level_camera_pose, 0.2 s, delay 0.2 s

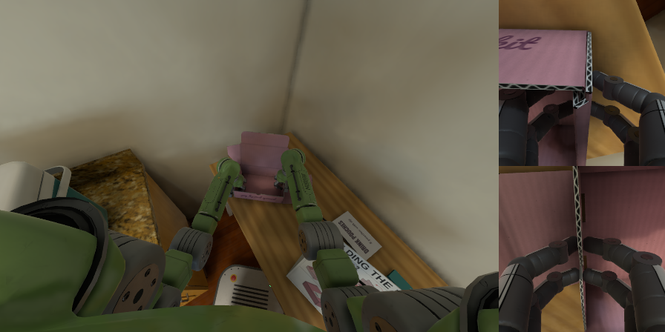R 178 765 437, 2 100 9, -99 0 16, 0, tips 18 -8 146, 18 8 142, -18 7 140, -18 -9 141. L -66 788 448, 7 97 24, -99 4 16, 12, tips 19 13 142, 18 -15 143, -18 -13 143, -18 12 142. Base. Camera 814, 0 80 59, 100 0 0
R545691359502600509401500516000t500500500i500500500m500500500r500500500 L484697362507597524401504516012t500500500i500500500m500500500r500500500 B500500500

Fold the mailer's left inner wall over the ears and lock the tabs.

R545692359501600508401500516016t500488500i500512502m500513503r500488502 L484697362508597523401504516019t500504502i500497500m500503499r500499500
